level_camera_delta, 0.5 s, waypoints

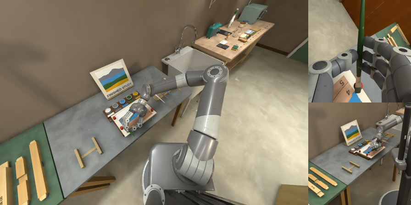R -157 628 247, -42 38 -82, -76 -64 10, 5, tips 0 -14 175, 30 13 178, 0 14 177, -30 14 177. Base. Camera 779, 0 81 58, 100 0 0

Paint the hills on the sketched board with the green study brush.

R510525508500500500495t500529484i500483493m500483493r500482492 B500500500
